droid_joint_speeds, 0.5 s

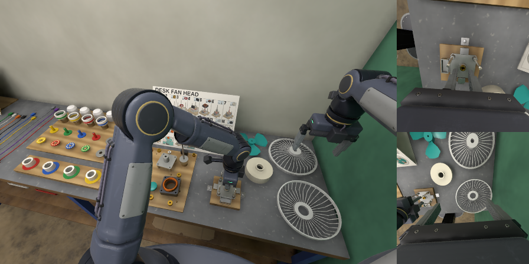R joints -18 17 -20 83 -14 80 1, 465 -281 284, 0 0 -100, -1 -100 0, 110. L joints -29 47 7 99 -29 50 146, 410 -34 77, 0 0 -100, 100 -1 0, 26. Torso joints 515. Base. Camera 53 15 711, 69 14 -71, 19 -98 0

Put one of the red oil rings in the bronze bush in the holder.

[0.00, 0.00, 0.00, 0.00, 0.00, 0.00, 0.00, 0.00, 0.24, -0.34, 0.16, 0.07, 0.02, 0.26, -0.51, 0.51, 0.002, 0.000, 0.000, 0.000]
